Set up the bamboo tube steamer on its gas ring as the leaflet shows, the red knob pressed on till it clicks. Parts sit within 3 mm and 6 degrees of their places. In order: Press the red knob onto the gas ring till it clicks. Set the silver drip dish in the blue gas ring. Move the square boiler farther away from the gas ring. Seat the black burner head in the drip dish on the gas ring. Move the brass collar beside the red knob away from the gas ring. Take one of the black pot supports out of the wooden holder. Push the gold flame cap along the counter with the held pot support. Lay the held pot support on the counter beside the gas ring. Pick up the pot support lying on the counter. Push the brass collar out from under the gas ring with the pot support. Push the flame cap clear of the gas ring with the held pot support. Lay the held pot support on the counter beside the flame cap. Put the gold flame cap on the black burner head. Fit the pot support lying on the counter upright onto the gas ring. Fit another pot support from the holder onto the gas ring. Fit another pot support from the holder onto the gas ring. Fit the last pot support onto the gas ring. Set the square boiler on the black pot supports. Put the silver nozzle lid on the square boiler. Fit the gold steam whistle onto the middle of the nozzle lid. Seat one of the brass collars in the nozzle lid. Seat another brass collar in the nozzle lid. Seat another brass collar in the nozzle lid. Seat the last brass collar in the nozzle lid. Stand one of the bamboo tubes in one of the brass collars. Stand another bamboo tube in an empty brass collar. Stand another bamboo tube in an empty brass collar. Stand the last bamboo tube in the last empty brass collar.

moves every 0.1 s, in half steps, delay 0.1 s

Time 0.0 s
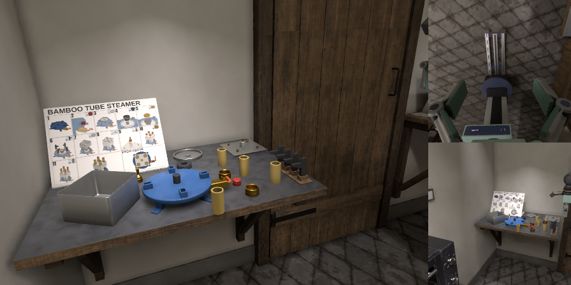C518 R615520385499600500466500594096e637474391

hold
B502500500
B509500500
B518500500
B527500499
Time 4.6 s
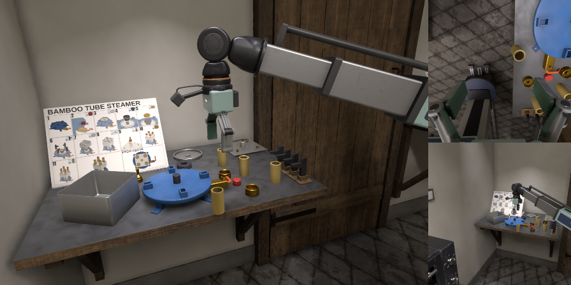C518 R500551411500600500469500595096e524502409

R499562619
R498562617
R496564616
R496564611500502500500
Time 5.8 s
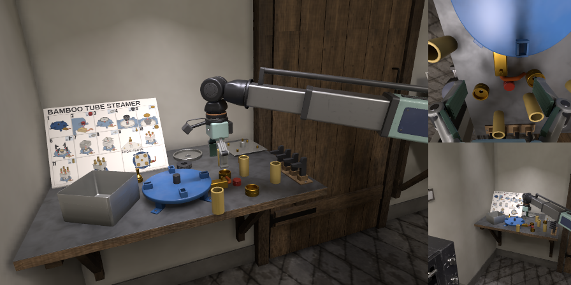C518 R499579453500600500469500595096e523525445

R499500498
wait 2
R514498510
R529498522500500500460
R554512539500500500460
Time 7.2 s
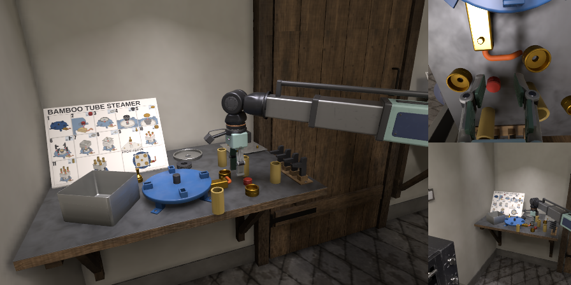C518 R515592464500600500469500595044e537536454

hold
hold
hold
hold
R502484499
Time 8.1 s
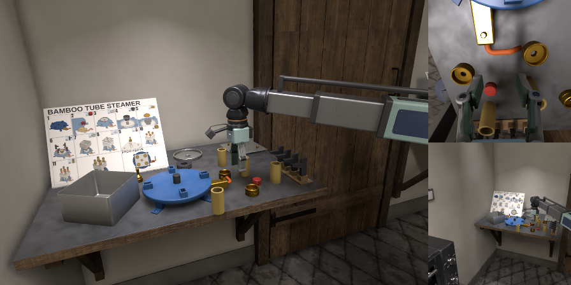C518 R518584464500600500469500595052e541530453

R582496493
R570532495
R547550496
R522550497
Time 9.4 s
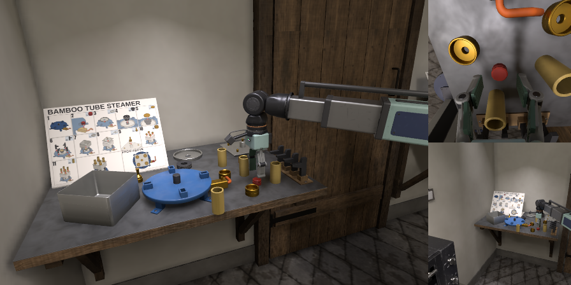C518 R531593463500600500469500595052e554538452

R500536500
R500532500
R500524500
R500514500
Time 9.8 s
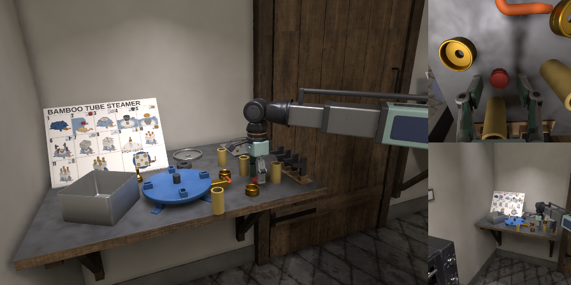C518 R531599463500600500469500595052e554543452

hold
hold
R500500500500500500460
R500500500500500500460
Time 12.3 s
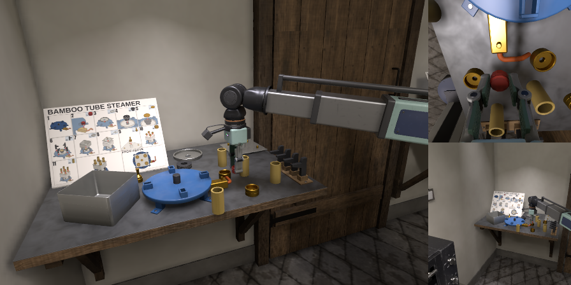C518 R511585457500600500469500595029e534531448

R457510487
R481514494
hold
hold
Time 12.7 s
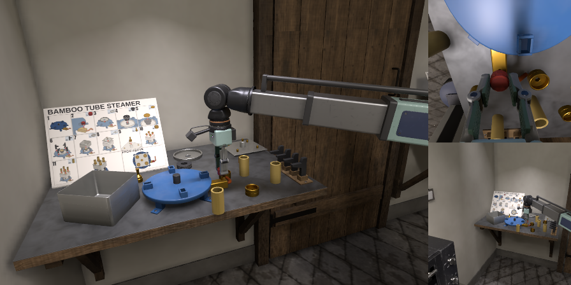C518 R502585454500600500469500595029e525531446

hold
R501510502
R501520502
R501528502
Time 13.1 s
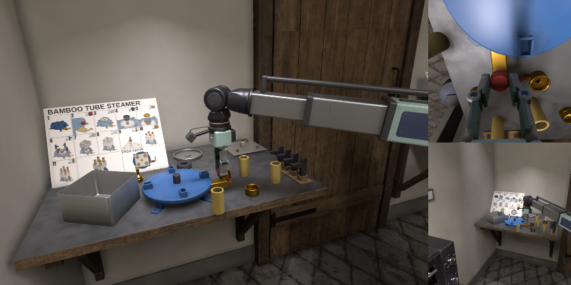C518 R502587454500600500469500595029e525532446

R500526500
R500518500
hold
hold
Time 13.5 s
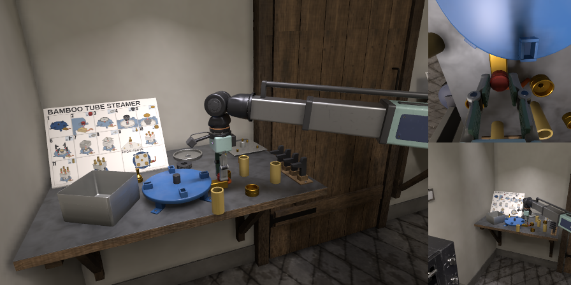C518 R502590454500600500469500595029e525535446

R500510500
R500518500
R500526500
R500532500
R500532500
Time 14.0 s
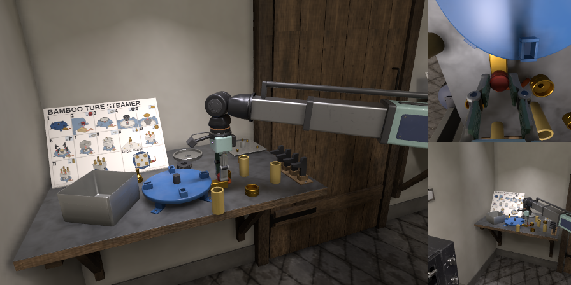C518 R502591454499600500469500595030e525536446

hold
hold
hold
R498508501
R498500501
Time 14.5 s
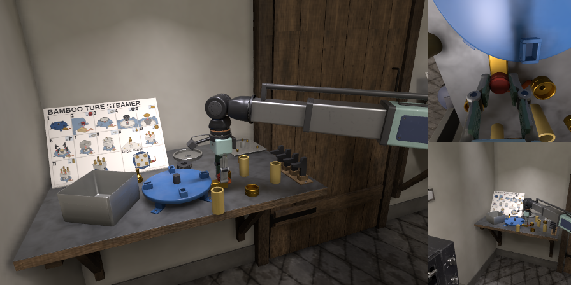C518 R502592454499600500469500595029e525537446

R498496501
R498494501
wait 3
R498494501500500500517
hold
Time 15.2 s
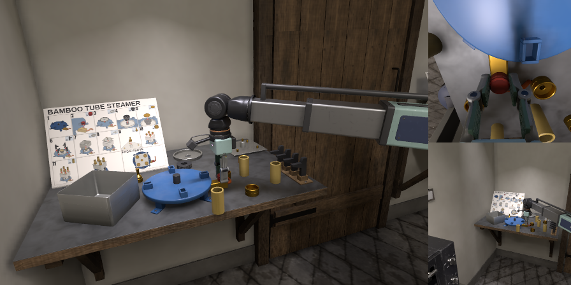C518 R502592454500600500469500595029e525537446

hold
hold
hold
R500496500
hold
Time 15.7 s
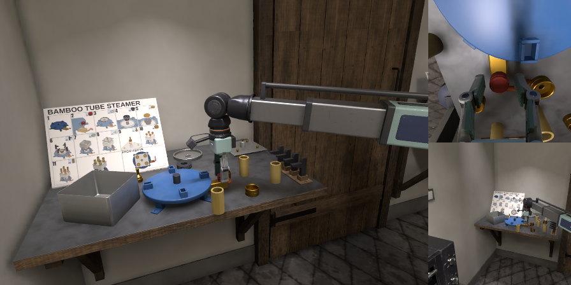C518 R501591454500600500469500595046e525536446

hold
R500490500
R500472500
R493456515
R483450542
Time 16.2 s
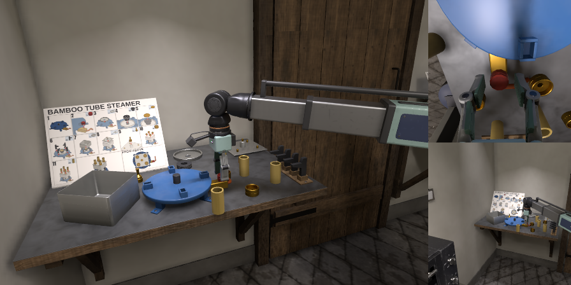C518 R501587455500600500469500595046e525533446

R467462575
R456480600
R450498612500500500482
R448510619
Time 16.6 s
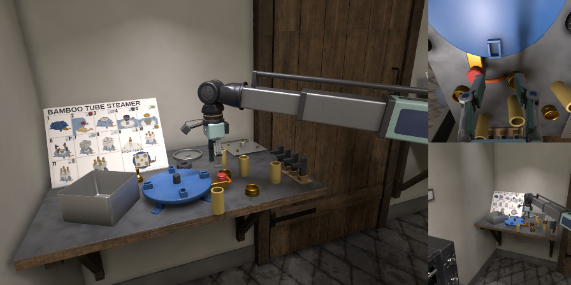C518 R496582467500600500469500595046e520528455

R448516619
R448518619
R449518621
R448518619
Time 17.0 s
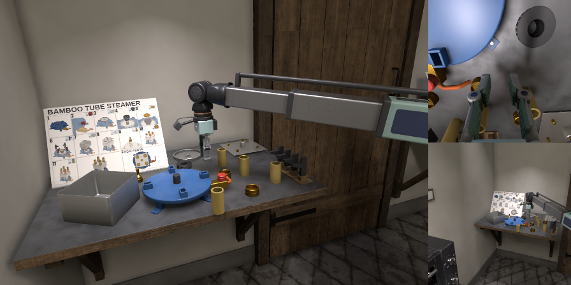C518 R486585491500600500469500595028e508531479

R448520619
R449520617
R453520609
R459520595
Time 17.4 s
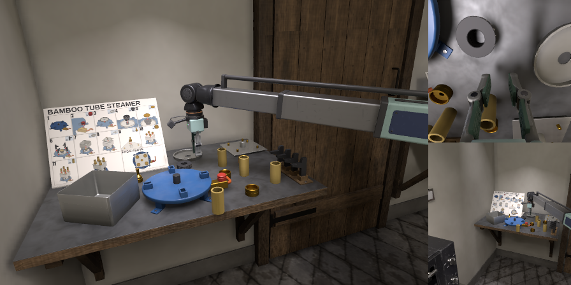C518 R477589511500600500469500595028e498533498

R469522574
R477524550
R487520530
hold
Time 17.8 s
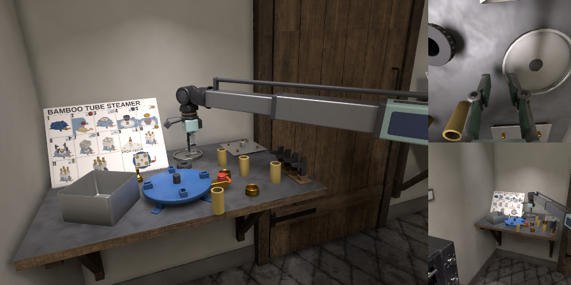C518 R472593521500600500469500595028e493537508

hold
hold
hold
R495510498
R490520497
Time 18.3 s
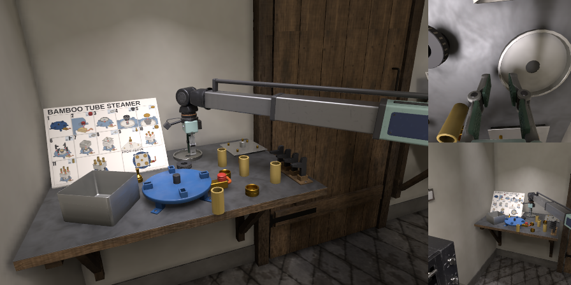C518 R472593522500600500469500595028e493537509

R490532497
R495534498
R497530499
R500524500
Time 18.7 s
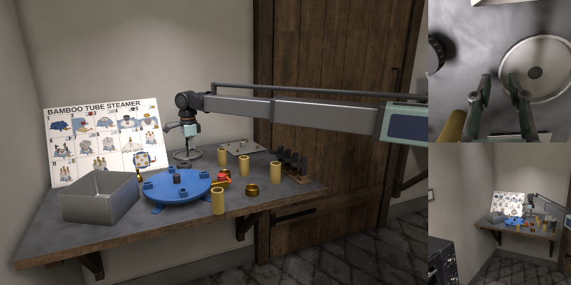C518 R471598522500600500469500595028e492542508

R500516500
hold
hold
R500500500500500500472
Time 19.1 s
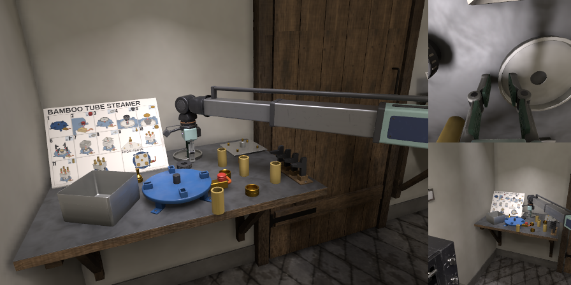C518 R471601522500600500469500595028e492544508

hold
hold
hold
hold
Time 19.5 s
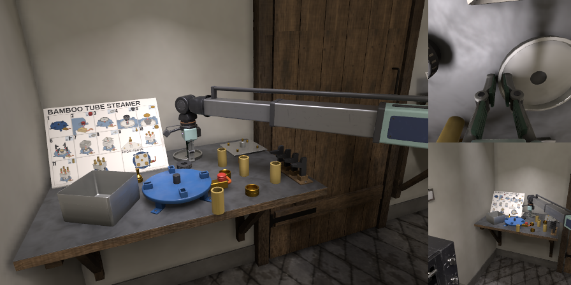C518 R471601522500600500469500595005e492544508

hold
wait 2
R500482500
R504462492
R516442471500494500500
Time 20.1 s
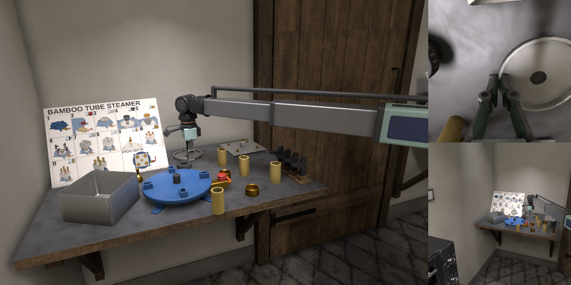C518 R471598521500600500469500595005e492542508

R528436442500490500500
R540444414502484499500
R546454395502480499500
R541466384500476500500
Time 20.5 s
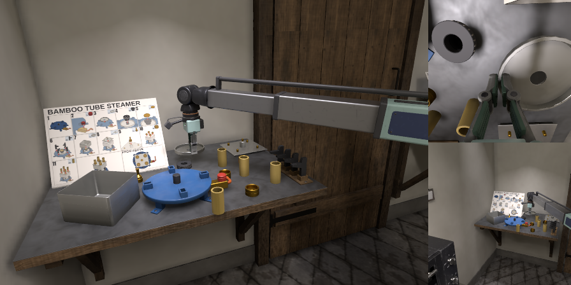C518 R477589509500600500462500592005e498533496

R530470380500476500500
R516470376500474500500
R507470373500474500500
R497470374500474500500
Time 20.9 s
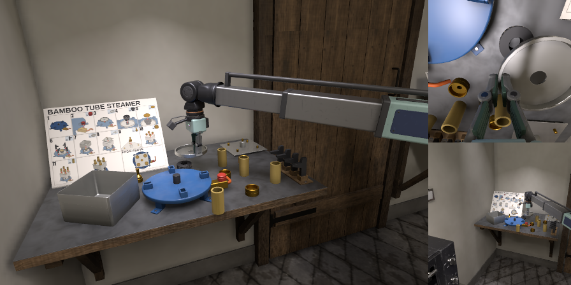C518 R481583487500600500448500585005e503529476

R490470374500474500500
R489470375500474500500
R488472373500474500500
R488476373500476500500
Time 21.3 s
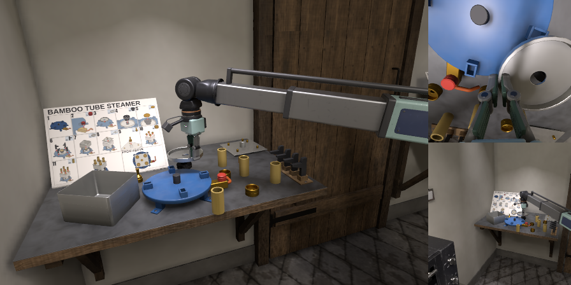C518 R479578465500600500435500576005e502524456

R487482377500478500500
R488494392498482501500
R490506410498488501500
R494518441498492501500
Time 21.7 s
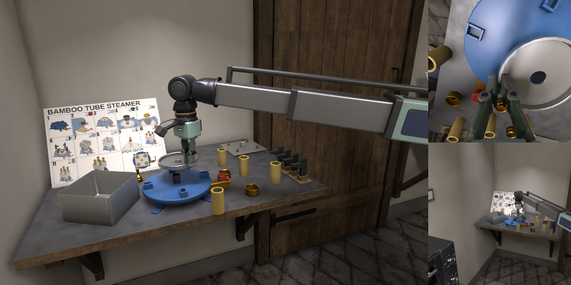C518 R477577446500600500427500568005e501523439

R497524467
R499520490
R499510498
hold
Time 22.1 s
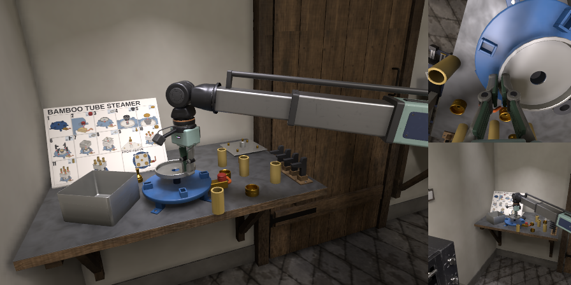C518 R476580442500600499426501567005e500526436

hold
R503510501503500501500
R503520501
R503528501
R500530500
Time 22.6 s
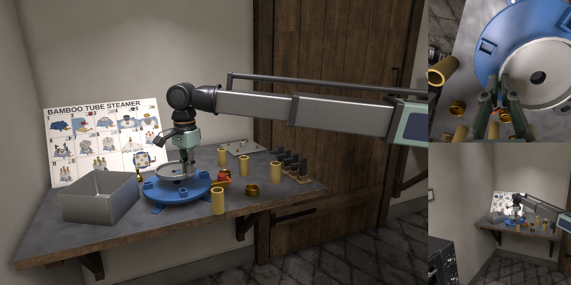C518 R477583442500600500426500567005e501529436

R500530500
R500530500
R500528500
R500524500
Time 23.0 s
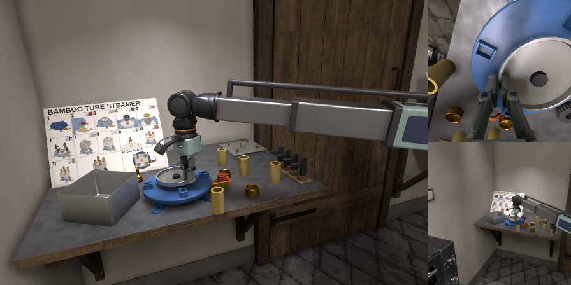C518 R477588442500600500426500567005e501534436

R500516500
hold
hold
hold
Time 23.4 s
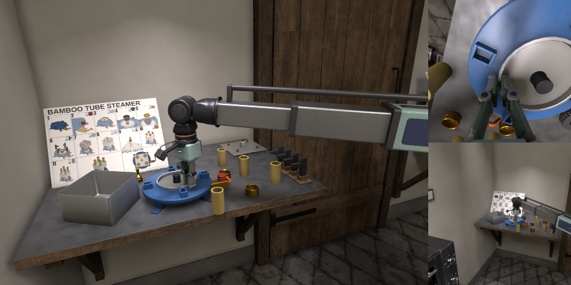C518 R477591442500600500426500567005e501535436

R500500500500500500516
hold
hold
hold
hold
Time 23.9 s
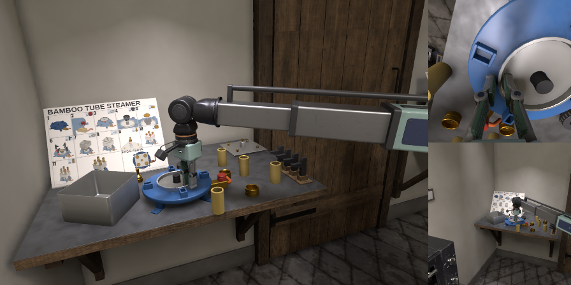C518 R477591442500600500426499567022e501535436

hold
R500490500
R500470500
R501456489500506506500
R500454470503514514500
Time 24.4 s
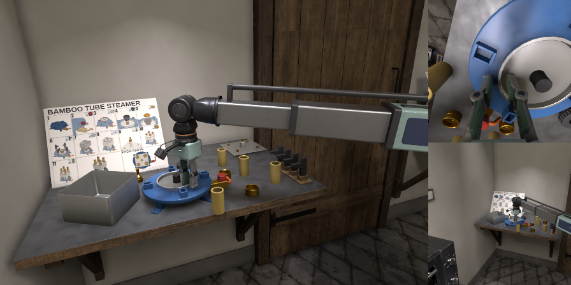C518 R477588442499600500426499567022e501532435

R501466453506522523500
R498480444510528530500
R498490446511530532500
R498498450512532534500
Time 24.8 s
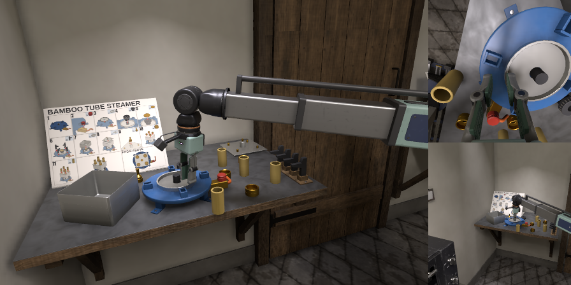C518 R477582434486599505436487576022e510529424

R498502452514532533540
R499504454516532533540
R499504454517530530540
R500504458519530530540
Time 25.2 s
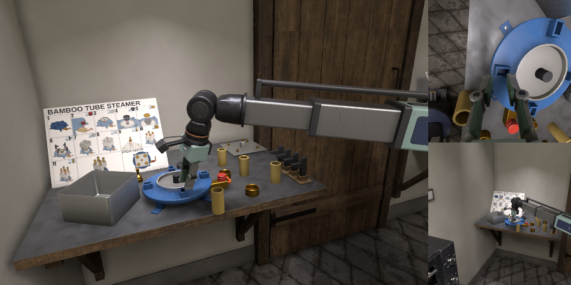C518 R476583426469593518456469585040e519532411

R498506458521530529540
R498508458522530528526
R499512460522530528500
R501516461524532526500
